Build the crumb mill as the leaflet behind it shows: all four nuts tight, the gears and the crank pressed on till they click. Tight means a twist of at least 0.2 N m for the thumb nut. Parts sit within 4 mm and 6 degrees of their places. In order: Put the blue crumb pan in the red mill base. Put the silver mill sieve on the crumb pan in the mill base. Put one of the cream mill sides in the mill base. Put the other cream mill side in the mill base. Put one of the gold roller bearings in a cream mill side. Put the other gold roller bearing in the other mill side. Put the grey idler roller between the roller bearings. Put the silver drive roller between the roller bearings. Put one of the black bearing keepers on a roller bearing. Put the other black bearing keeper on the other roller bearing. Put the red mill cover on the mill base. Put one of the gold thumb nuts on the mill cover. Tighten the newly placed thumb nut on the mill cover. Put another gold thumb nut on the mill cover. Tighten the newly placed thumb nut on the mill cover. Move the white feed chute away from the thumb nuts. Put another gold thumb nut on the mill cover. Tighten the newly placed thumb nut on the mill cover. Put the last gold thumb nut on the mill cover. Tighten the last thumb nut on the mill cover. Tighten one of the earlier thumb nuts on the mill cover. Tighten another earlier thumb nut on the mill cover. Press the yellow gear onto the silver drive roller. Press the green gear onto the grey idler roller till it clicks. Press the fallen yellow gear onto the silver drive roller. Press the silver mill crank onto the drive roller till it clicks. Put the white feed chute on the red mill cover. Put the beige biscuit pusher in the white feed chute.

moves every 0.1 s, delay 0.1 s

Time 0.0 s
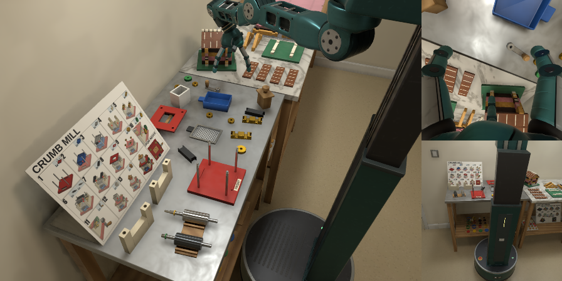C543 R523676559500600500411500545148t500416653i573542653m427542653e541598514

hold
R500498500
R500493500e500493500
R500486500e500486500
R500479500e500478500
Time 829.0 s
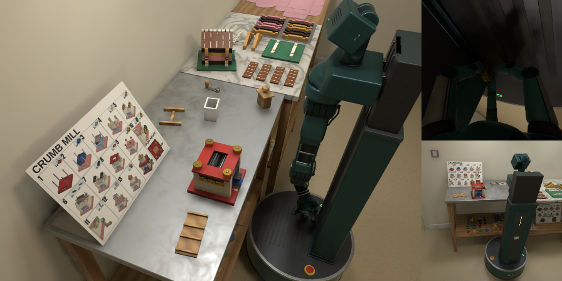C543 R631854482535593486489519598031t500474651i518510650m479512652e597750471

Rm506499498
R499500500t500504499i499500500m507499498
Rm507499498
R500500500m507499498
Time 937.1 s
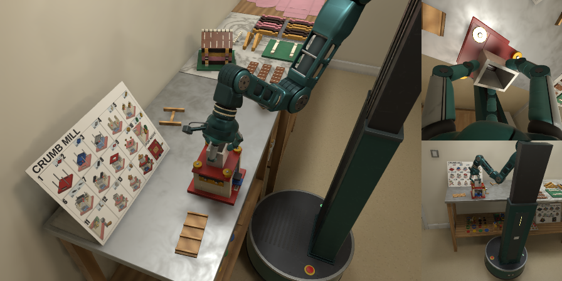C543 R508664417493597524532479592056t500466651i533519651m468518652e564639451

R500500500i484498496m517496495
R500502500i484497496m517496495
R500504500i484497496m517496495
Ri484497496m517497495
Ri484497496m517497495
Ri484498496m517497495
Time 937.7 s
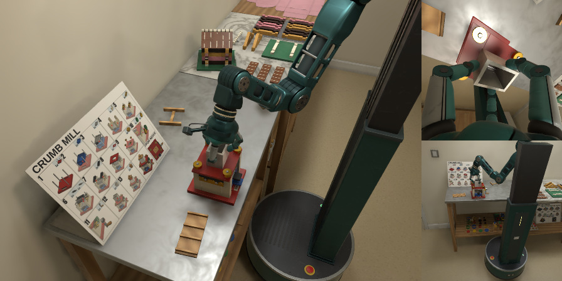C543 R508665417493597524532479592056t500466651i533519652m468518652e564640451

Ri484498496m517497495
Ri484497496m517497496
Ri484497496m517497496
Rt500503499i488497497m512497497
Rt500501500i496499499m504499499
Rt500499500i501500500m499500500
Rt500498500
Rt500498500i501501500m499501500
Rt500497500i502501500m498501500
Rt500497500i503502500m497502500
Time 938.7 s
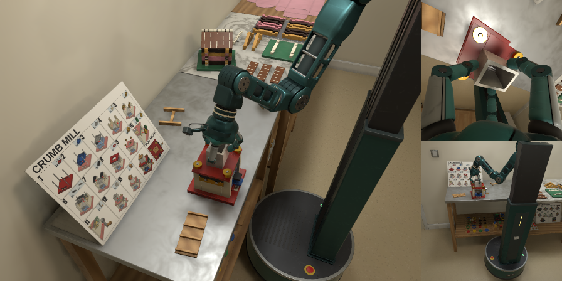C543 R508665417493597524532479592063t500462651i536521652m466520652e564640451

hold
Rt500497500i501501500
Rt500497500i500500501
Rt500497501
hold
Rm499501500
hold
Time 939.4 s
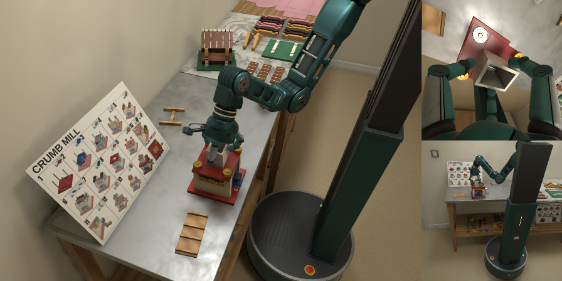C543 R508665417493597524532479592069t500457652i537522653m463521652e564640451

hold
R500490500
R499479500t500497500i502501500m498501500
R495472501500499502500
R491472503500497504500
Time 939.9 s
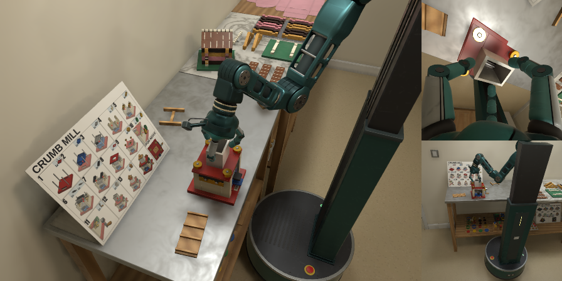C543 R507658417492597524532480593072t500455652i538522653m462522652e561638449

R487479510503493507500
R484489518507489508500
R483496523509487507500
R484501526510487506500
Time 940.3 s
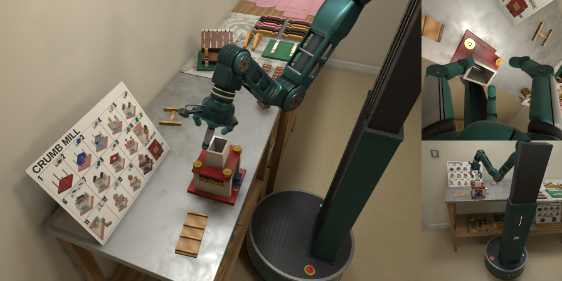C543 R499652425476592530518474595074t500455652i539522653m461522652e559637450

R485504527511487506500
R485505528511487506500
R487507529512487505500
R488507529512487503500
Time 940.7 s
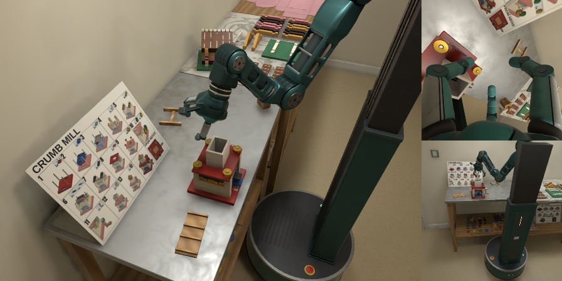C543 R492654438462584539502458591074t500455652i539522653m461522652e561639454

R489508529512487502500
R489508529512487502500
R491509529512487502500
R492509529512486501500
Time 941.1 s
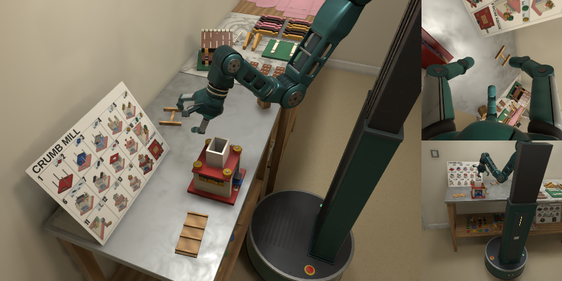C543 R488657449452576544488445583074t500455652i539522653m461522652e563641459

R493509529512486500500
R495510529512486499500
R496510528512486499500
R497510528511486498500
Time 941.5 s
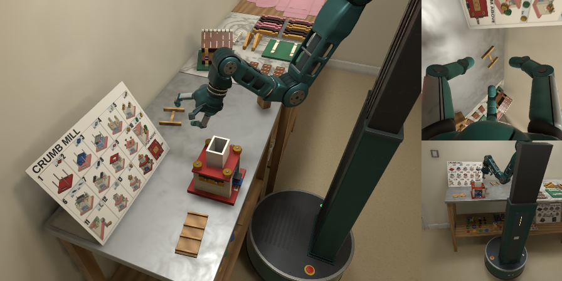C543 R485661462443568546472431567074t500455652i539522653m461522652e567643464

R499511528511486497500
R500511528511487497500
R502511527511486497500
R503511526510486496500
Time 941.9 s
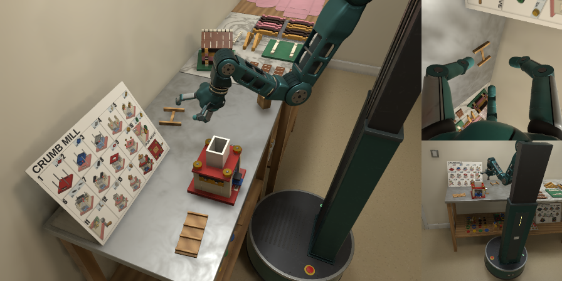C543 R485666475435563543454423545074t500455652i539522653m461522652e571645468

R505511526510486495500
R507511526510486494500
R509511525509486493500
R510511524509486493500
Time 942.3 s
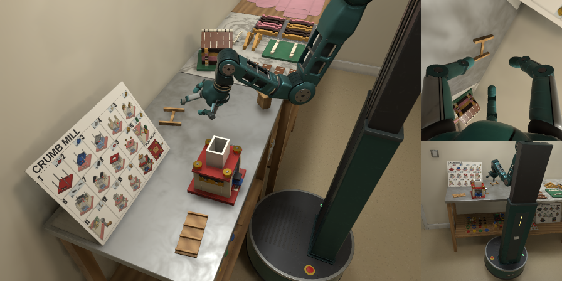C543 R487671485433563538442423525074t500455652i539522653m461522652e576647472

R511511524509486493500
R513510524508486492500
R515510523508486492500
R516509522508487491500
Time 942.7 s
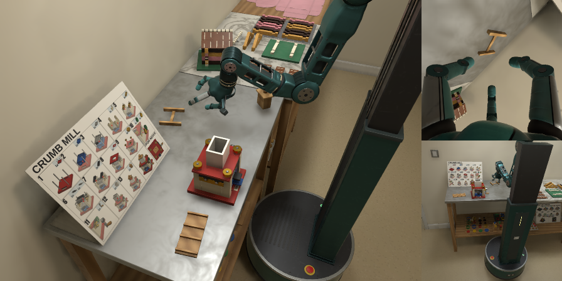C543 R493675495432567531430428502074t500455652i539522653m461522652e581648474

R518509521507487491500
R519508521506486491500
R521507520506486490500
R523506519506487489500
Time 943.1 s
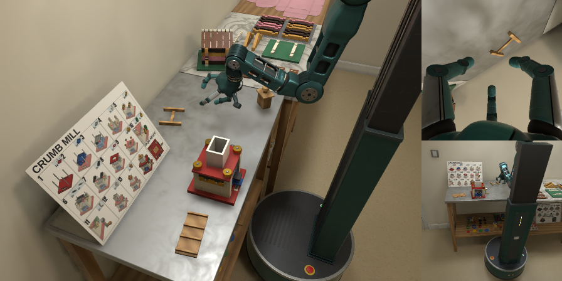C543 R501679504436573524423440480074t500455652i539522653m461522652e585649476

R524505519506487489500
R525504519505487489500
R526503518505487488500
R527501517505487488500
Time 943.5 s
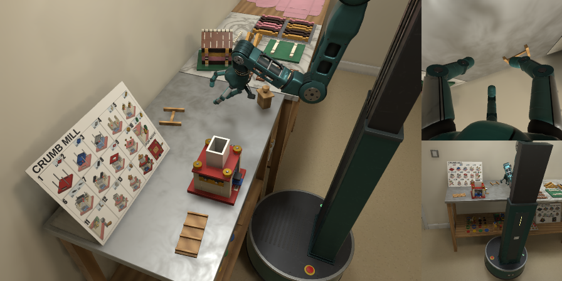C543 R514681514447583518420458457074t500455652i539522653m461522652e589649476

R529500516504488488500
R531499516504488487500
R531497515504488487500
R532496514503488487500
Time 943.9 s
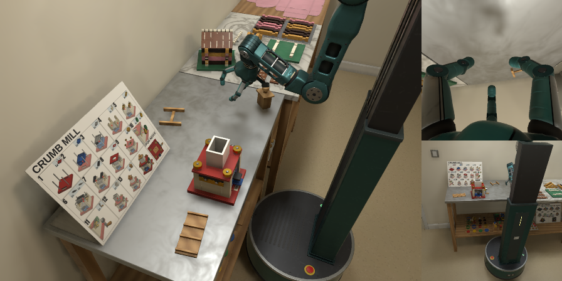C543 R528681520460591514424475440074t500455652i539522653m461522652e592650476

R534495513503489486500
R535493512503489485500
R535492511502490485500
R534492510501491486500
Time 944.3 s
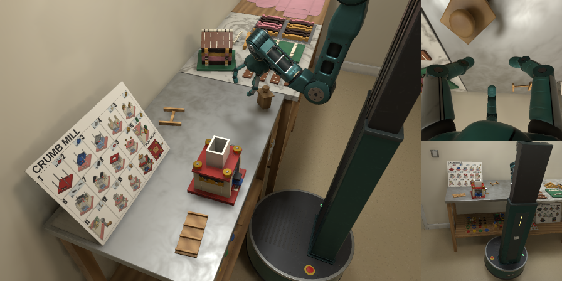C543 R544678526478597511431493428074t500455652i539522653m461522652e594650476

R532493507500492487500
R529495504500493488500
R524499501499495490500
R520503499498497492500
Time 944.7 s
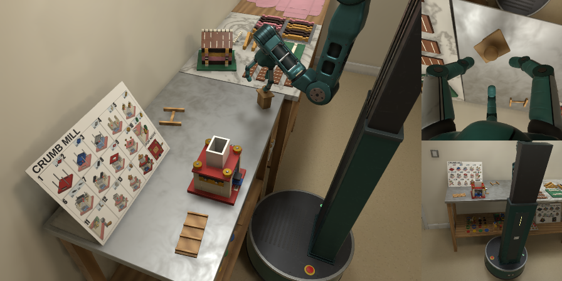C543 R556676527493599509438502422074t500455652i539522653m461522652e597650474

R514507497498499494500
R508510496498500496500
R504507497
hold
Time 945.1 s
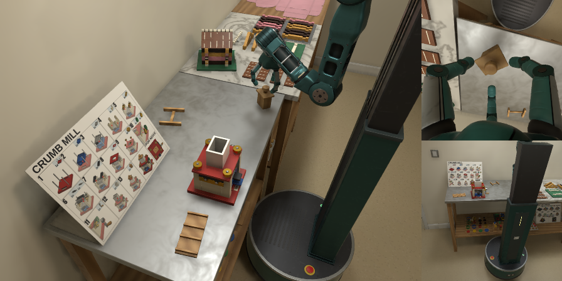C543 R559679526498600506438504421074t500455652i539522653m461522652e599650473

hold
R499500500
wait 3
R499508500499500500500
R498516499
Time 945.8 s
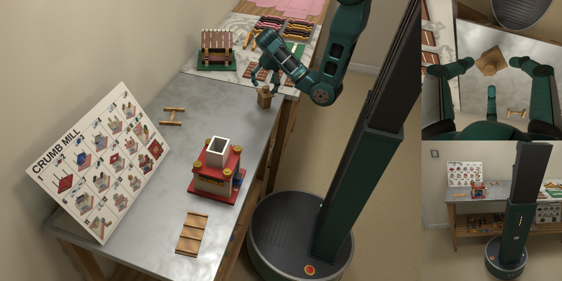C543 R559680526497600506438503421074t500455652i539522653m461522652e599650473

R499519499
R499517500
R500514500
R500511500
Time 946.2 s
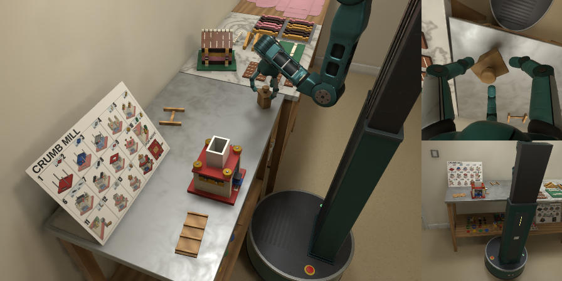C543 R559688526498600505438503421074t500455652i539522653m461522652e601650472

R500506500
hold
hold
Rt500503500i497499500m502499500
Rt500505500i496497500m504498500
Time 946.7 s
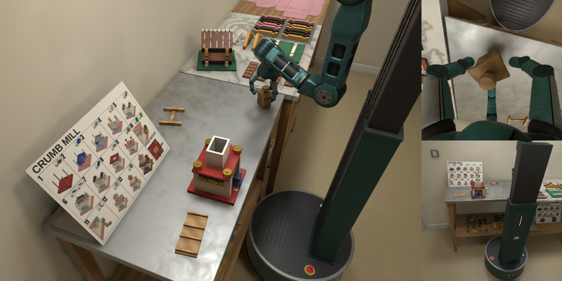C543 R559690526498600506438503421073t500455652i539522653m461522652e601650471

hold
Rt500505500i495497500m504498500
Rt500505500i495497500m504498500
Rt500505500i495497500m504498500
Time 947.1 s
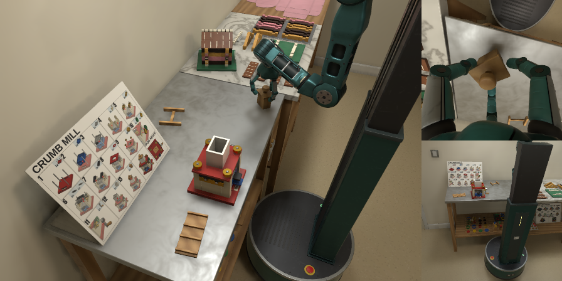C543 R559690526498600506438503421061t500461652i533519653m466520652e601650471

Rt500499500i495497500m504498500
Rt500502499i497498499m502499499
Rt500508498i491495497m508495498
Rt500514497i486492495m514492496
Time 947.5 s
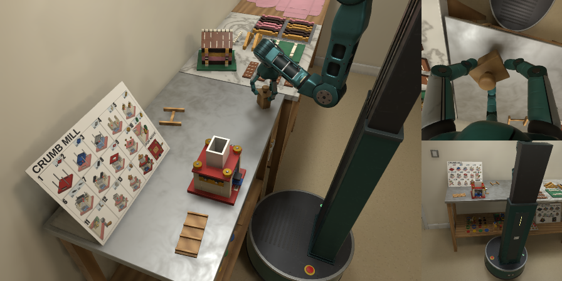C543 R559690526498600506438503421057t500462652i530517652m467519652e601650471

R500500500t500515496i485491494m516490495
Ri486492495m516490495
Ri487492495
R500498500
R500495500m515490495
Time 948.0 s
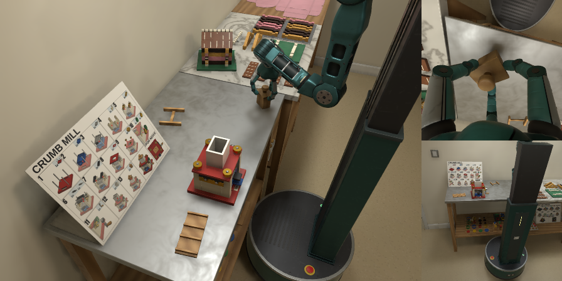C543 R559690526498600505438503421054t500464652i528516652m468518652e601650471

R500489500
R500483500m515490494
R499475501m515489494
R498472501500498500500m515489494
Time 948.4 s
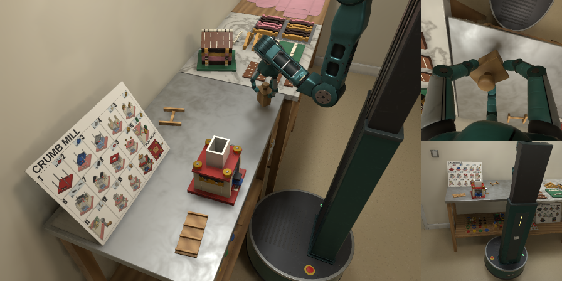C543 R559682526497600506438503421054t500464652i528516652m468518652e599650473

R494478499500495500500m515489495
R488485495501491500500m515489495
R483490491500487500500m515489495
R479491487499485500500i488492496m515489495
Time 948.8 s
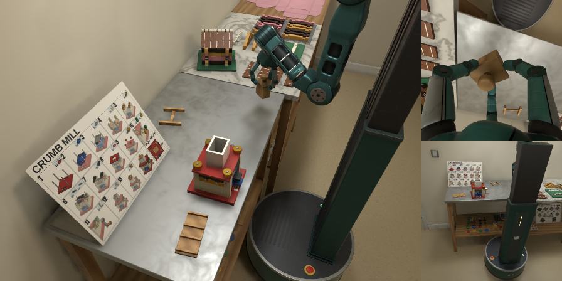C543 R555675524497600506446504416054t500464652i528516652m468518652e596650475

R477491485499484499500m515489495
R475491484499483499500m515488495
R474491483498482500500m515488495
R474491482498482501500m514488494
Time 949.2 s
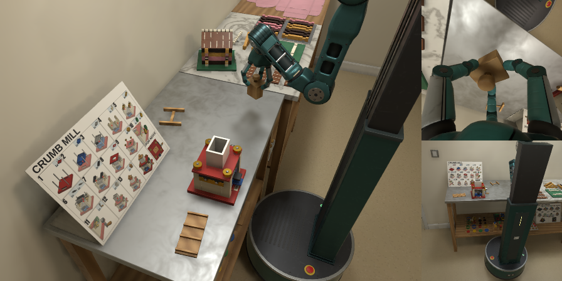C543 R545672518497600504469503405054t500464652i528516652m468518652e591649476

R474490481499482501500m514488494
R474489480499482500500m514488494
R474489479499482500500i488492496m514488495
R474488479499482501500i488492496m514487495
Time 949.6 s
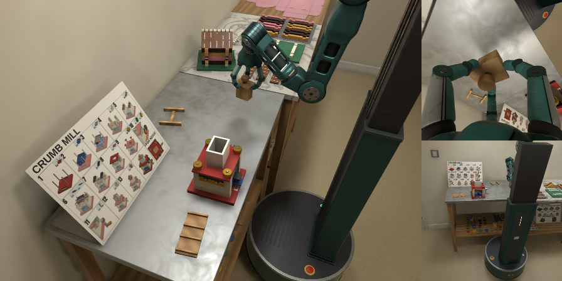C543 R533667509497600501496501400054t500464652i528516652m468518652e585649477

R475488478500483501500i488492496m514487495
R476487476500483501500i488492495m514487494
R476487475499482501500i488492495m514487494
R477487474499482501500i488492495m514487494
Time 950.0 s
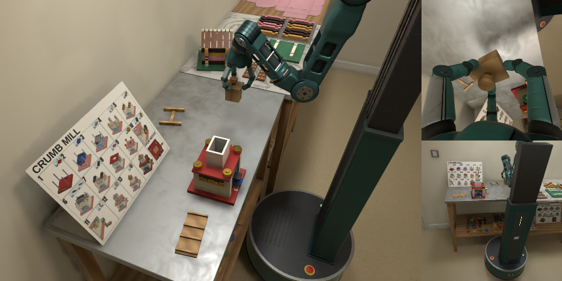C543 R522662499496600500523501403054t500464652i528516652m468518652e578647475

R479487473500482501500i488492496m514487495
R480486472500482501500i489492496m514487494
R481486471500482501500i489492496m514487494
R483486470500483501500i489492496m514486494
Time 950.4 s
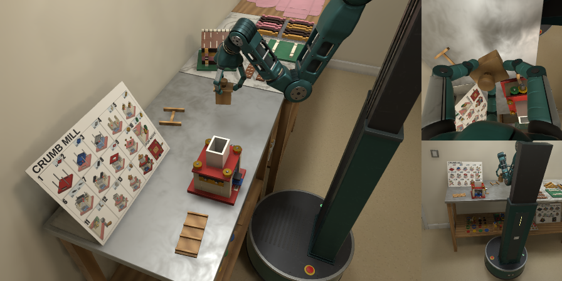C543 R513656487495600499549502413054t500464652i528516652m468518652e570645472

R484486469500483501500i489492496m514486494
R485486469500482501500i489492496m514486494
R487487468500482501500i489492496m514486494
R489487468500482501500t500514496i489493496m514486494
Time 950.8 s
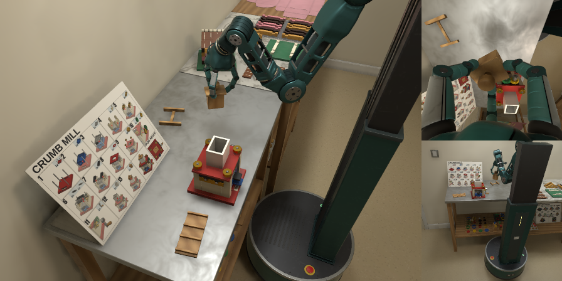C543 R506650471494600499572503431054t500464652i528516652m468518652e564643467

R491487467500482501500i489493496m514486494
R492488467500483501500i490493496m514486494
R494489466500483501500i490493496m514486494
R496489466500482501500i490493496m514486494
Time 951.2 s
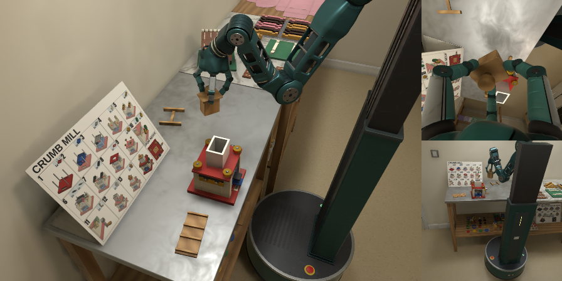C543 R502645458493600498586505450054t500464652i528516652m468518652e560640461

R498490467499482500500i490493496m514486494
R499490467499482500500i490493496m514485494
R501492466500482501500i490493497m514485494
R503493466500483501500t500515496i490493497m514485494
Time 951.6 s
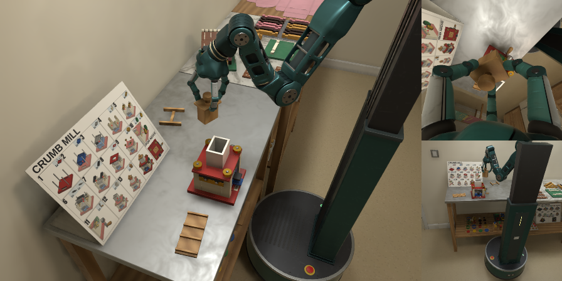C543 R502640441494600496598505479054t500464652i528516652m468518652e558638455

R506495467500483500500i490493497m514485494
R507497469500483500500i490493497m514485494
R507499473500485500500t500514496i490493496m514485494
R508500477499487499500i490493496m514485494
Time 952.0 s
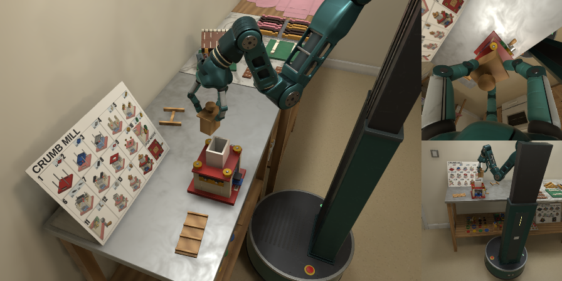C543 R504639429495600496600505501054t500464652i528516652m468518652e558636450

R508502480499489499500i491493497m514485494
R507505484500491499500i491493497m514485494
R507507489500494498500i491493497m514485494
R506507494500496499500i491493497m514485494
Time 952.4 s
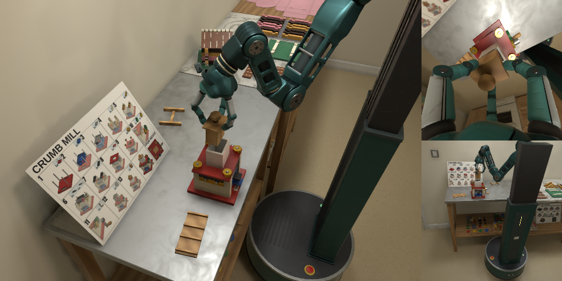C543 R508641421497600495599504516054t500464652i528516652m468518652e560637449

R503505497i491493497m514484494
R501501499499499500500i491493497m514484494
Ri491493497m514484494
Ri491493497m513484494
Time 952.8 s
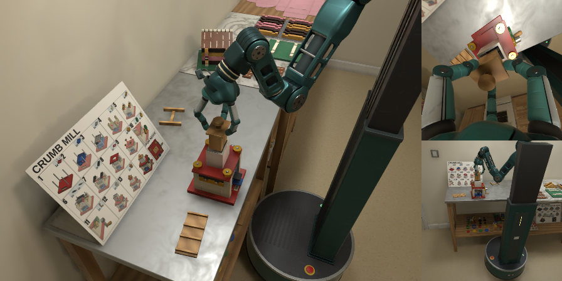C543 R509643420498600494598503519054t500464652i528516652m468518652e561638449

Ri491493497m513484494
Ri491493497m513484494
Ri492493497m514484494
Ri492493497m514484494
R500500501i492493497m513484494
R500501503i492493497m513484494
R501502505i492493497m513484494
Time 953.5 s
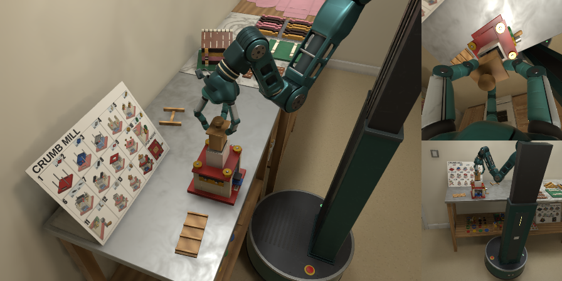C543 R509643420498600494598503519054t500464652i528516652m468518652e561638449

R501502504i492493497m514484494
Ri492493497m514484494
R500500500t499514496i492493497m513484494
R500501500t499514496i492493497m513484494
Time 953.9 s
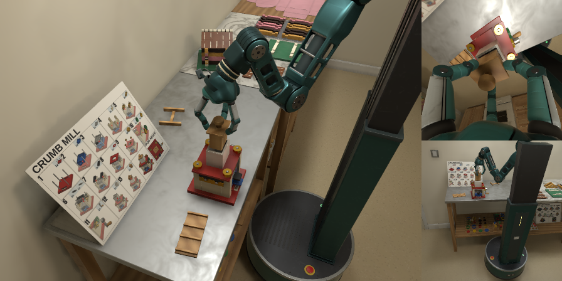C543 R509643421498600494598503519054t500464652i528516652m468518652e562638450

Rt499514496i492493497m513484494
Rt499514496i492493497m514484494
R500500500t499514496i492493497m514484494
Rt499514496i492493497m513484494
Rt499514496i492493497m513484494
Rt499514496i492493497m514484494
